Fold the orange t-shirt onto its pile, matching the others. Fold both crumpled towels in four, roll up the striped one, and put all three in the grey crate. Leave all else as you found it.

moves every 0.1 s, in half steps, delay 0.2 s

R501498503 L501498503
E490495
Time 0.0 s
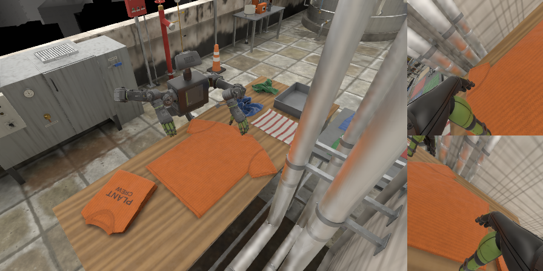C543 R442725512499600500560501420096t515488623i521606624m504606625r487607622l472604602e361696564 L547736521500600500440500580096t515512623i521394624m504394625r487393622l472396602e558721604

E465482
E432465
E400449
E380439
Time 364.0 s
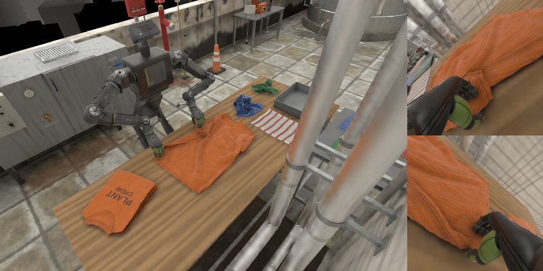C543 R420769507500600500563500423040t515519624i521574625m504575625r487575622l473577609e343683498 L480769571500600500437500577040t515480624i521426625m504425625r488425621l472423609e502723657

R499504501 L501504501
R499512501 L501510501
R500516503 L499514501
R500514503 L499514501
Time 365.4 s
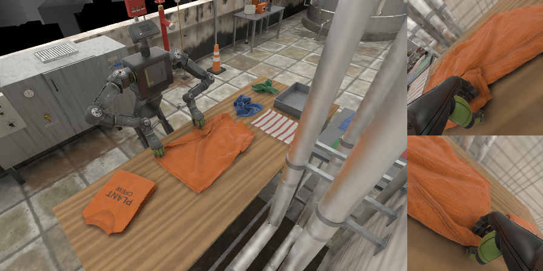C543 R420772507501600499563499423032t516525623i521572625m504573624r487570622l473571609e344685498 L480772571500600500437500577032t515475624i521429625m504427625r488431621l472429609e501724658

Rt501517495i500489498m500495499 Lt499502501i500500501m500500501
Rt502520494i500488498m500494499r500498500l500498500 Lt500495499i500504500m500502500r500502500l500502500
Rt501517494i499489498m500494499r500497500l500497500 Lt501488497i500508498m500504499r500502500l500502500
Rt500507498m500496500r500496500l500496500 Lt501485496i500509498m500506499r500503500l500503500
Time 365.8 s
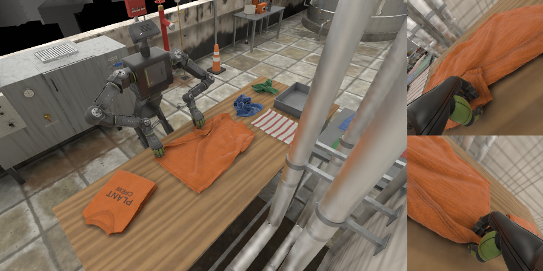C543 R420772507500600499563499423011t517540620i521564624m504567623r487567622l472570609e344685498 L480772571500600500437500577023t516469623i521432625m504429625r488433621l472431609e501724658

Rt500502500m500497501r500495500l500495500 Lt501486495i500509498m500506499
Rt500499501i500495499r500496500l500496500 Lt500493498r500503500l501503500
Rm500498500r500497500l500497500 Lt500495499i500505499m500503500r500503500l501504500
Rt499498501m500499500r500497500l500497500 Lt500497500i500504499r500503500
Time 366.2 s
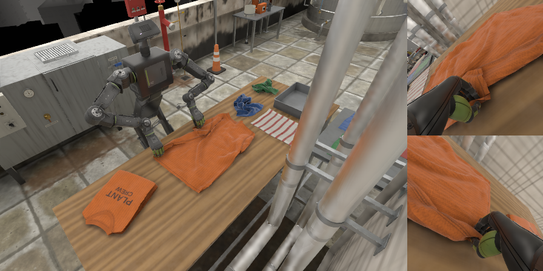C543 R420772507500600499563499423000t517547619i520561624m504563623r487563622l472565609e344685498 L480772571500600500437500577003t516456620i521441624m504435624r488436621l472434609e501724658

Rt500504499i500494499m500498500 Lt501495498i499506498m500503499r500503500l500503500
Rm500498500 Lt500496499i499506499m500503500r500503500l500503500
Rt502513495i500489497m500495499 Lt501488495i499510497m500504499
Rt502516493i500488496m501494499r500499500l500499500 Lt502484492i500513495m500505498
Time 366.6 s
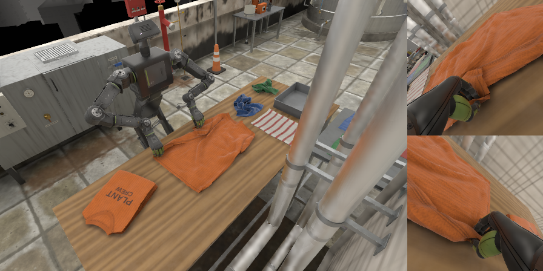C543 R420772507500600499563499423000t516545620i521560624m504561624r487559622l472561609e344685498 L480772571500600500437500577000t516455620i521441624m504438624r488440622l473438609e501724658

Rt502516492i499487495m501494498r500498500l500498500 Lt503482491i500514495m500505498r500502500l500502500
Rt502517492i499486495m500494498r500498500l500498500
Rm500494498r500498500l500498500 Lt502482491i499515495m500504499
Rm500494498 Lm500504499r500501500
Ri499485495m500493498r500499500 Lt502481491i499516494m501505499r500501500l500501500
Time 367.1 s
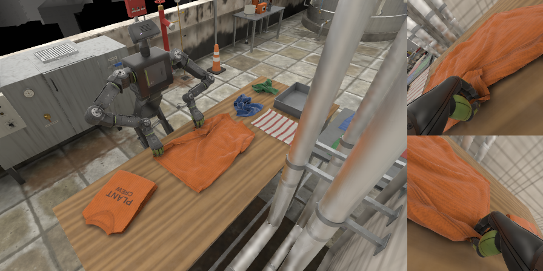C543 R420772507500600499563499423000t517546620i521560625m504559624r487557622l472559609e344685498 L480772571500600500437500577000t516454621i521441625m504442623r488443622l473442609e501724658

Rt502518491r500499500l500499500 Lr500502500
Lt502480490i499517493l500502500
Ri500484494m501493497r500498500l500499500 Lm500505498r500502500
Rt502519491
hold
Rl500499500
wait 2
Rt502519490
R499500504 L500492506
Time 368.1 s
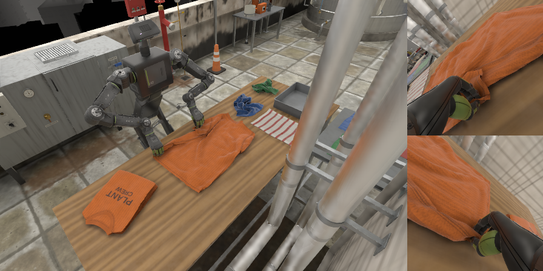C543 R420772507500600499563499423000t517546621i521559625m504558624r487554622l472556609e344684498 L480772571500600500437500577000t516453621i523441625m504442624r488446622l473444609e501724658

R497496506 L497482511501502501500
R493488507 L497470520504504504500e517480506
R491480508e490484499 L496460530506504506500
R493478510 L497458537508506506500
R494480508 L497462540510506507500
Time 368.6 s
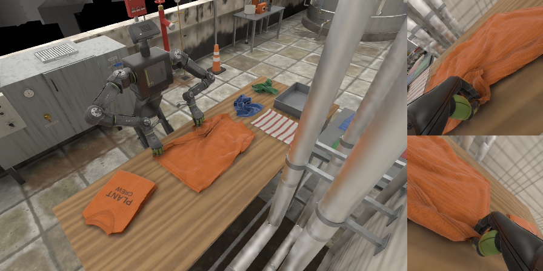C543 R419770508500600499563500423000t517546621i521560625m504558624r487554622l472556609e343683498 L479768574498600502438497578000t516453621i523441625m504443624r488446622l473444609e504721659

R493484507 L498468541508506506500
R493486507 L497474545508508506500
R494488508 L497478551508510506500
R494490508 L498480555508512506500
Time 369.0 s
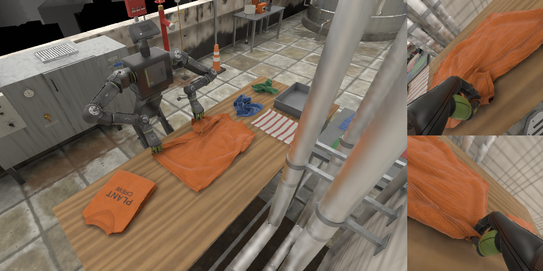C543 R418767509500600499563500423000t517546621i521560625m504558624r487554622l472556609e342682498 L479761581494600508441490580000t516453621i523441625m504443624r488446622l473444609e506717663

R491492508 L500482557510512507500
R491494508 L503486557510510507500
R491496508 L505488554508510506500
R493494507 L511490551510508504500
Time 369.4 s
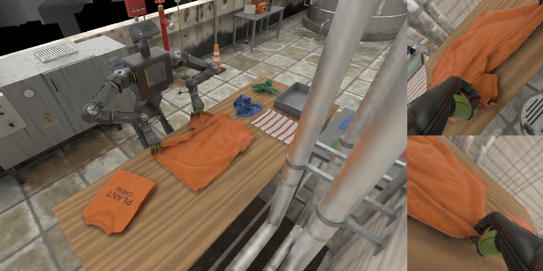C543 R416765511500600499563499423000t517546621i521560625m504558624r487554622l472556609e340681498 L478756595490598516450481584000t516453621i523441625m504443624r488446622l473444609e509707676

R493494507 L517492548510506504500
R493494510 L522494545508504506500
R493494510 L525494548508500506500
R491494508 L527494550510500504500
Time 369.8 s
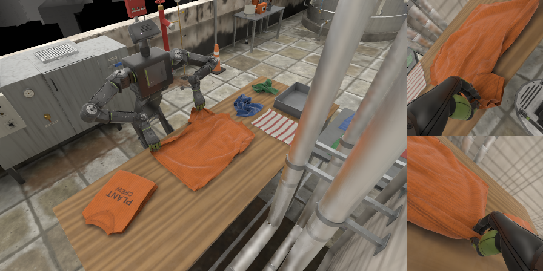C543 R415764512500600499563499423000t517546621i521560625m504558624r487554622l472556609e338681499 L481755606488596524455473585000t516453621i523441625m504443624r488446622l473444609e509697686

R490494507 L525496543508500503500
R493496507 L522498531506500503500
L517498520
R499498501 L507498510
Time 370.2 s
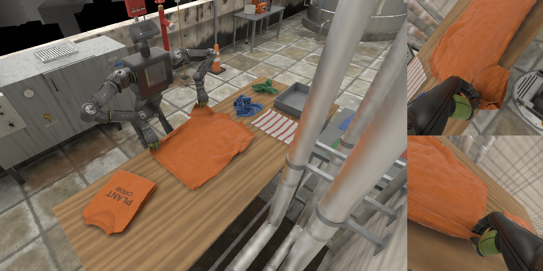C543 R413763514500600499563499423000t517546621i521559625m504558624r487554622l472556609e337681499 L487754615485594529456467583000t516453621i523441625m504443624r488446622l473444609e507688694

hold
hold
hold
hold
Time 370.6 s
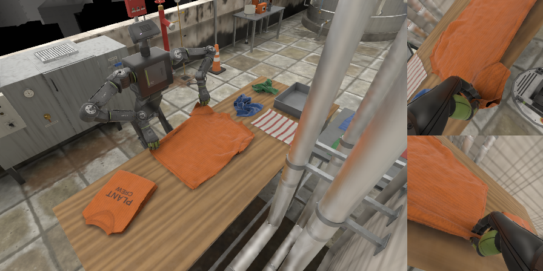C543 R413763514500600499563500423000t517546621i521559625m504558624r487554622l472556609e337681499 L488754617484594530456466583000t516453621i523441625m504443624r488446622l473444609e506687696

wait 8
R499496499 L507490496499498499500
R501494496 L516480490496494496500
R506492494 L526468483492492494500
R507492493 L531460478489490494500
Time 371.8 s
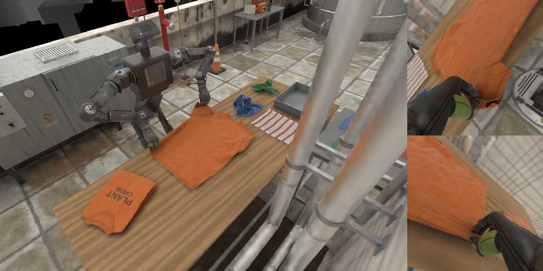C543 R413763513500600499563499423000t517546621i521559625m504558624r487554622l472556609e337681499 L490752616485595528454468583000t516453621i523441625m504443624r488446622l473444609e506686696

R507490493 L534458475487490493500
R509490492 L534458475489490491500
R510490490 L533458473489488491500
R509490489 L534458472489488491500
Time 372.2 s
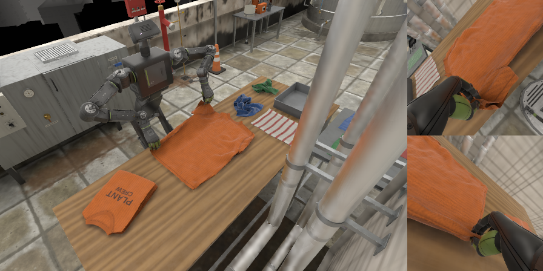C543 R415761512500600499564500423000t517546621i521559625m504558624r487554622l472556609e338680499 L498743610488597519447478582000t516453621i523441625m504443624r488446622l473444609e507684696

R509492489 L534458472489490491500
R509492489 L531456472490490493500
R511490489 L533452470490488493500
R513488487501500499500e510488496 L533450470492488491500e514500477
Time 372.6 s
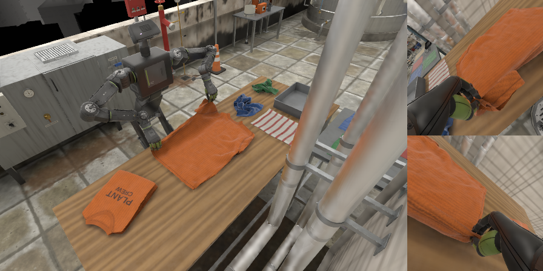C543 R418760509500600499564500423000t517546621i521559625m504558624r487554622l472556609e339679499 L505734603492599510439487578000t516453621i523441625m504443624r488446622l473444609e508684693

R513490487 L534454472492490491500
R510492487 L533462470492490491500
R510494490 L533474470492488491500
R510496490 L533486470493488493500m500506497
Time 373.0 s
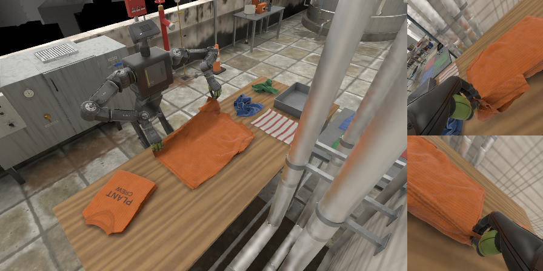C543 R421758506500600500564500423000t517546621i521560625m504558624r487554622l472556609e340677498 L512726597497600504433495574000t516453621i523441625m504443624r488446622l473444609e511685689

R509498489 L533504470494488494500
R507500490 L534518472494488494500
R507502490 L534530472496488496500
R507504493 L531538472497488494500
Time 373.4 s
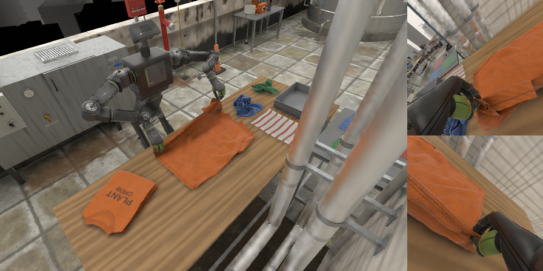C543 R423758504500600500564500423000t517546621i521560625m504558624r487554622l472556609e342677497 L521726589502600498426502567000t516452621i523441625m504443624r488446622l473444609e513689681

R506504494 L531544472496488493500
R506504492 L533546470494488494500
R506504492 L533548470496488496500
R506504494 L531546472497488494500
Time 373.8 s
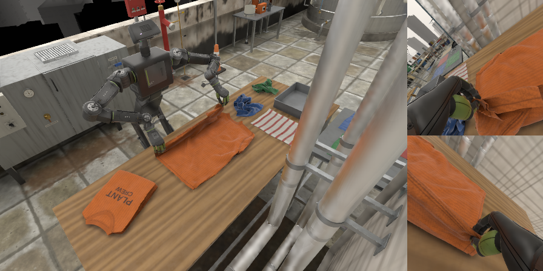C543 R425759502500600500564500423000t517546621i521560625m504558624r487554622l472556609e344678497 L529735582505600496420507560000t516452621i523441625m504443624r488446622l473444609e514696675

R507506493 L531542472497490494500
R507506493 L531538472496492496500e500520472
R506506494 L531540472497494497500e500518469
R506508492 L531538472499494496500e497520466
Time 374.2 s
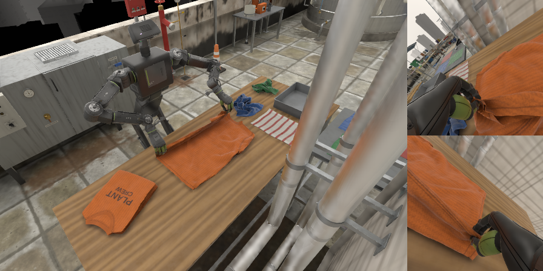C543 R427761500500600500564500423000t517546621i521560625m504558624r487554622l472556609e345678497 L535744576508600495416510554000t516452621i523441625m504443624r488446622l473444609e513701670

R506508492 L530538470499494496500
R506508492 L530538470497494497500
R507510493m500493497 L531540472497494497500
R506510494 L530538473499494496500
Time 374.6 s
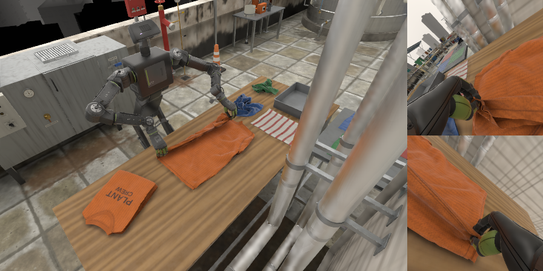C543 R429763498500600500564500423000t517546621i521560625m504558624r487554622l472556609e348679496 L543755568511599494414512550000t516452621i523441625m504443624r488446622l473444609e513707661

R503506494 L524530479499494496500
R501504496 L517520486
R501502499 L509510494499498499500
hold
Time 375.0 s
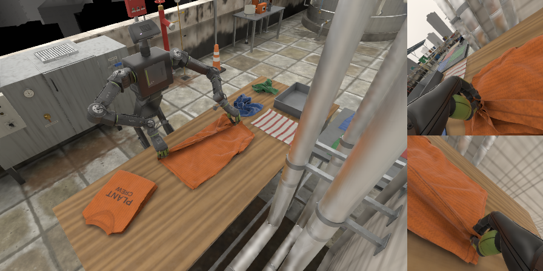C543 R430765497500600500564500423000t517546621i521560625m504558624r487554622l472556609e349680496 L548762563513599493413514546000t516452621i523441625m504442624r488446622l473444609e511711654

hold
hold
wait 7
R501504496 L504508499
R506512492 L507522496
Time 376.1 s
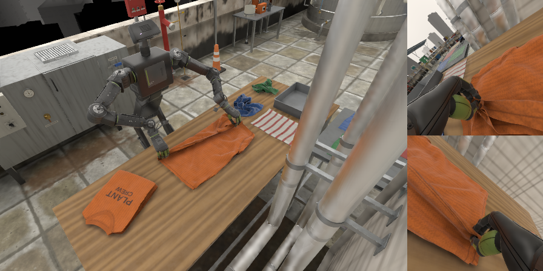C543 R431765497500600500564500423000t517546621i521560625m504558624r487554622l472556609e350680496 L549763563513599493412515546000t516452621i523441625m504442624r488446622l473444609e511711654

R507516490 L507528493
R507516490 L506526494
R504508496 L503514497
R501500499
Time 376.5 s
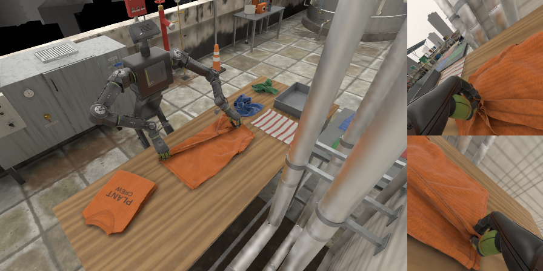C543 R432769495500600500564500423000t517546621i521560625m504558624r487554622l472556609e352682495 L550769561513599493412515546000t516452621i523441625m504442624r488446622l473444609e510713651

hold
hold
hold
Li497517494
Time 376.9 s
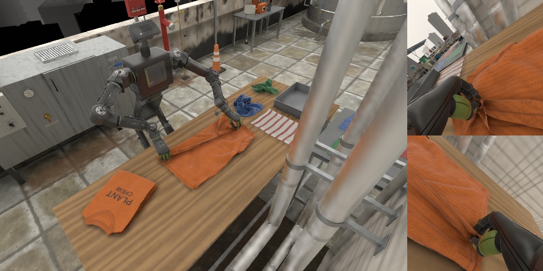C543 R433769494500600500564500423000t517546621i521560625m504558624r487554622l472556609e353682495 L550769560513599493413515546000t516452621i523441625m504442624r488446622l473444609e509714651

Rt500510495i499489496m500497499r500504500l500504501 Lt502491495i497510496m500502499r500496500l499497501
Rt499492501i499501499m500505500r500510500l499510501 Lt500509501i498499499m500494500r500489500l499490501
Rt498480503i500509500m500511501r500509499l500510500 Lt500521504i499490500m500489501r500491500l498487500
Rt498478504i500510501m500511501r500511500l499511499 Lt500523504i500488500m500489501r500489500l500490499
Ri500508501m500507501l501507499 Li500491501m500494501l501493499
Rt500494501m500502500 Lt500506500r500495500
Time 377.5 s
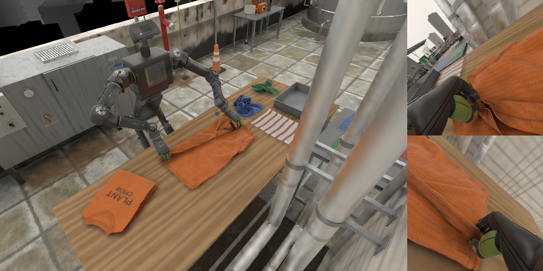C543 R433769494500600500564500423009t516538622i521562625m504563625r487562621l471565610e353682495 L550769561513599493412515546008t515461622i521439625m504437624r488438622l472435610e509714651

Rt500499500r500502500 Lt500501500
Li500501500
R499498501
hold
hold
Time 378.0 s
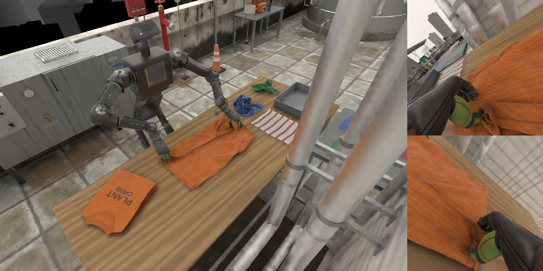C543 R433769494500600500564500423031t515524624i521570626m504570625r487570622l472571609e352682495 L550769561513599493412515546030t515476624i521431626m504431625r488430622l473428609e509714651

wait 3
L497498503
hold
L499498501
hold
R500494503t500499500i500501500m500501500r500501500l500502500 L500494500t500501500i500499500m500499500r500499500l500499500
R503478500e503484497 L503478497
R506458494t500497500i500502500m500502500r500503500l500503500 L506460494t500503500i500497500m500497500r500497500l500497500e513480496
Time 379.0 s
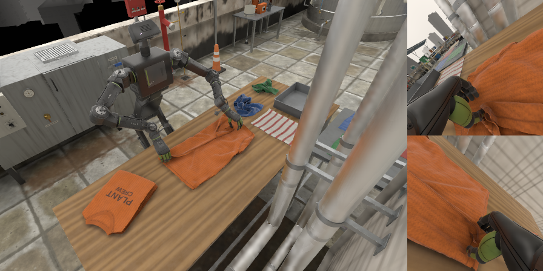C543 R433769494500600500564500423031t515524624i521570626m504570625r487570622l472571609e352682495 L550769561513599493412515546030t515476624i521431626m504431625r488430622l473428609e509714651

R511446489t500498500m500502500r500502500 L511446492500502500500
R518442482499498499500t500498500i500502500m500503500r500502500l500502500 L516440487500506500500t500503500i500497500m500497500r500497500l500498500
R526448475497496497500m500502500 L517446486501510501500l500499500
R533454468496496496500t500498500i500502500m500502500r500502500l500502500 L517456486501514501500t500502500i500498500m500498500r500498500l500498500
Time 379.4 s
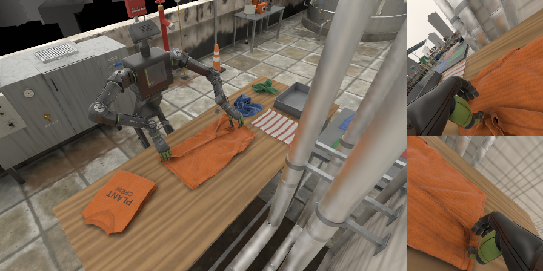C543 R434762493500600500564500423035t515522624i521572626m504572625r487572622l472574609e352677495 L552762559513599493413515547035t515478624i521428626m504428625r488428622l473426609e512710650

R540460461496496496500 L517464483501516501500
R547464456496494496500t500497500i500502500m500502500r500502500l500502500e534480494 L517468483501516501500t500502500i500498500m500498500r500498500l500498500
R553470448494494497500 L517470483500516503500m500499500r500499500
R560472441494494497500i500502500m500502500r500502500l500502500 L516474485500516503500t500502500i500498500m500498500r500498500l500498500
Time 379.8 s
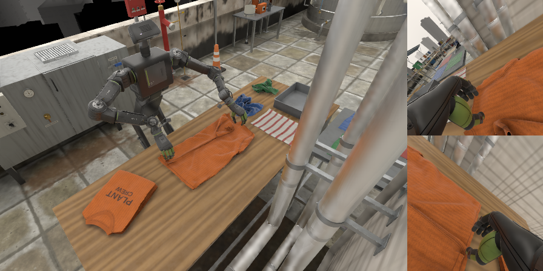C543 R441752485503600498566496425039t515520624i521574626m504574625r487574622l472576609e354673495 L555752555511599493418513555039t515480624i521426626m504426626r488425622l473424609e514705648

R565478435496496496500 L516480485501516501500
R568480432496496496500t501498500i500502500r500502500e565496500 L516484485501516501500t501502500
R558488442496496496500r500501500l500501500e561498502 L513490487501514501500l500499500
R544492456496496496500t500499500e547498504 L510494493500510500500
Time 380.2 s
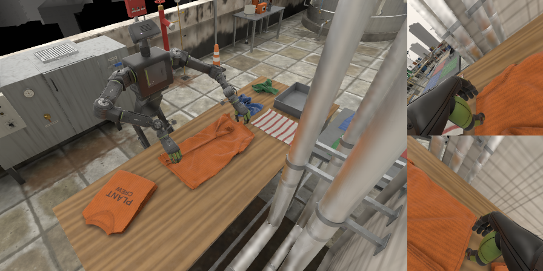C543 R457746470505600495569492428043t515518624i521576626m504576625r487577622l472579609e367670494 L560747551508599493426511566044t514482624i521424626m504423626r487423622l473421609e515701644

R523496477e528502503 L503496497
hold
hold
hold
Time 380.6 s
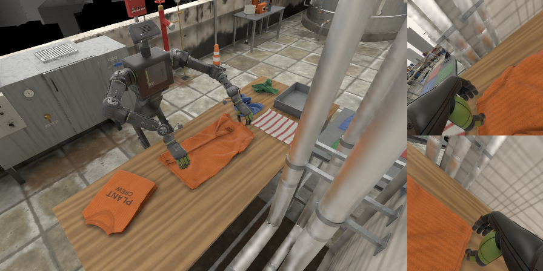C543 R465746462507600493571490430045t515517624i521577626m504577625r487577622l472579609e373670494 L562746549507599493430510570045t515483624i521424626m504423626r487423622l473421609e516700643

hold
hold
R499500501
L497500503
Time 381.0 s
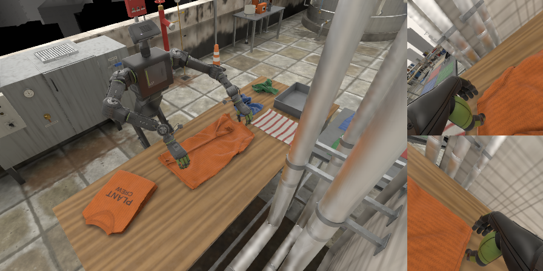C543 R465746462507599493571490430045t515517624i521577626m504577625r487577622l472579609e373670494 L562746549508599493430511570045t515483624i521424626m504423626r487423622l473421609e516700643

hold
R497498503
hold
hold
B503501500
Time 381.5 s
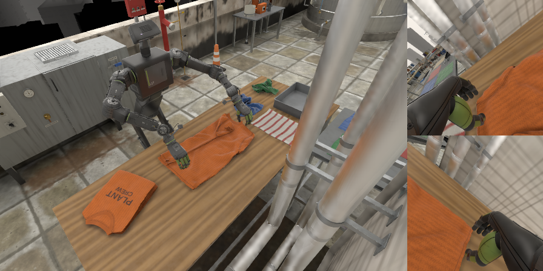C543 R465746462507599493571490430045t515517624i521577626m504577625r487577622l472579609e373670494 L562746549508599493430511570045t515483624i521424626m504423626r487423622l473421609e516700643

B512503499
R500500500 B524505499
B535507499
B540508498
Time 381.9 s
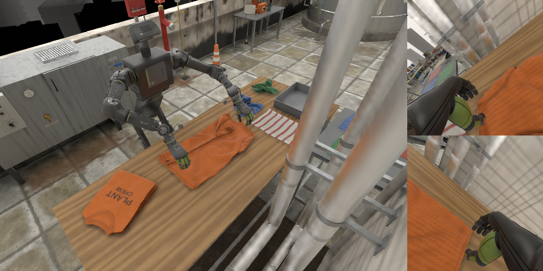C543 R466745461508599493570489430045t515517624i521577626m504576625r487577622l472579609e375670493 L563745548508599492430511570045t515483624i521424626m504423626r487423622l473421609e517701642

B539508498
L499496501 B533507498
L492488509500500500500 B524505499
B511502500
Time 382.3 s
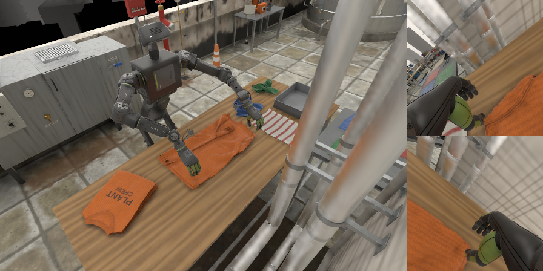C543 R482747450507600493570490429045t515517624i521577626m504577625r487577622l472579609e389671484 L579748536507600493430510571045t515483624i521424626m504423626r487423622l473421609e531701631

hold
hold
hold
hold
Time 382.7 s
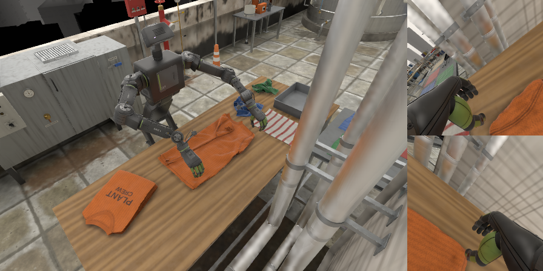C543 R484745449508599493570489429045t515517624i521577626m504576625r487577622l472579609e392670481 L581746535507599493430510571045t515483624i521424626m504423626r487423622l473421609e537700629

hold
hold
hold
hold
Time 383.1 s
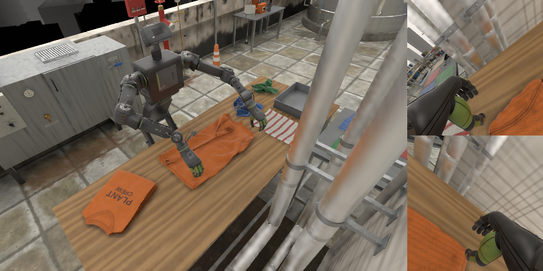C543 R485746448507600493570490429045t515517624i521577626m504577625r487577622l472579609e393670481 L582747534507600493430510571045t515483624i521424626m504423626r487423622l473421609e537700628

hold
R496510501i500499500 L493510501501498501500
R496526499501500501500t500501500r500499500l500499500 L490526499501494501500
R494542497504500504500 L483542497503490503500
